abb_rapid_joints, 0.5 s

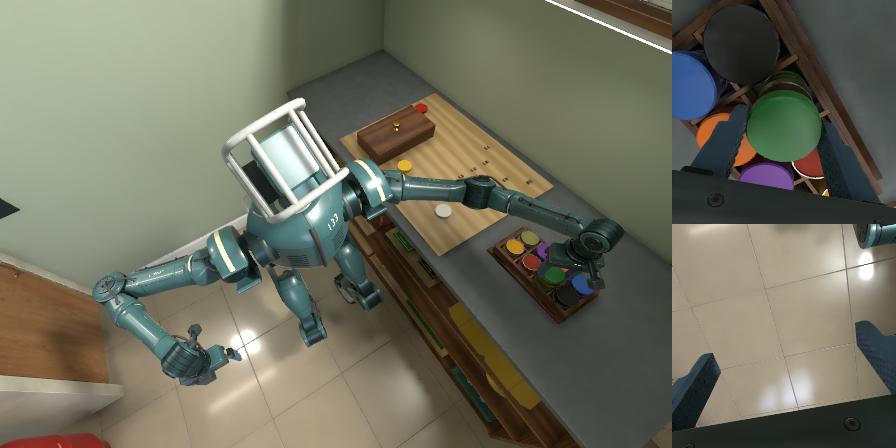R joints 95 111 -89 139 -87 96 -152, 230 -405 33, -1 -1 -100, 0 100 -1, 110. L joints 77 58 -48 57 67 -110 127, 507 542 90, 3 -1 -100, -71 -71 -1, 56. Torso joints 266. Base. Camera 516 -81 947, -48 18 -86, 50 86 -10
T_ROB_R: MoveAbsJ [95.3,110.7,-89.3,138.8,-87.3,95.9,-151.9], vmax, fine, tool0;
T_ROB_R: g_MoveTo 110.0;
T_ROB_L: MoveAbsJ [77.4,58.1,-48.0,56.6,66.9,-109.9,126.9], vmax, fine, tool0;
T_ROB_L: g_MoveTo 55.6;
Set_torso [265.9];
Set_base [0.0,0.0,0.0];

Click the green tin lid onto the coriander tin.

T_ROB_L: MoveAbsJ [73.2,59.7,-46.0,58.5,69.9,-106.2,127.6], vmax, fine, tool0;
T_ROB_L: g_MoveTo 41.9;
Set_base [-0.2,0.0,0.0];
